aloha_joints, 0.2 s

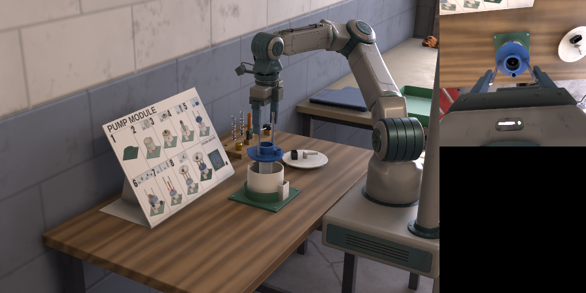R joints -128 -60 -69 121 -55 91 74, 408 97 224, 1 -1 -100, 2 -100 1, 89. Torso joints 529. Base. Camera -380 1515 808, 51 -77 -37, -83 -55 -1
[-2.242, -1.053, -1.196, 2.112, -0.955, 1.596, 1.297, 0.81, 0.529, 0.000, 0.000, 0.000]

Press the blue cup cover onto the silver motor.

[-2.243, -1.056, -1.207, 2.122, -0.963, 1.585, 1.300, 0.72, 0.529, 0.000, 0.000, 0.000]
